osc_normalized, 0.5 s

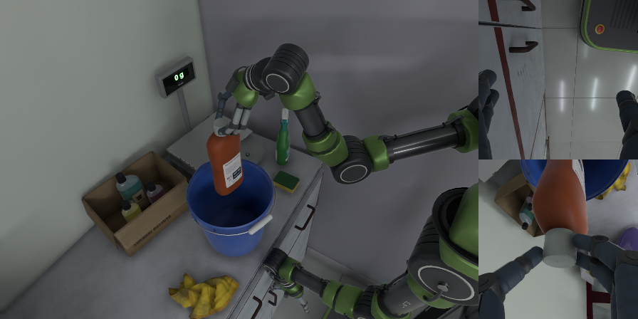R 632 197 1542, 38 36 -85, -86 49 -17, 30, tips 0 -24 145, 12 23 146, -12 23 147. L 364 221 803, 0 0 -100, -100 0 0, 126, tips 0 75 145, 12 -74 147, -12 -74 147. Camera 208 623 2064, 45 -50 -74, -79 -62 -5

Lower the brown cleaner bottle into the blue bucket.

[-0.006, 0.003, -0.001, 0.000, 0.000, 0.000, 0.75, 0.000, 0.000, 0.000, 0.000, 0.000, 0.000, 0.000, 0.000, 0.000, -0.001, 0.002, 0.000, 0.000, 0.000, 0.000, -1.00, 0.000, 0.000, 0.000, 0.000, 0.000, 0.000, 0.000, 0.000, 0.000]
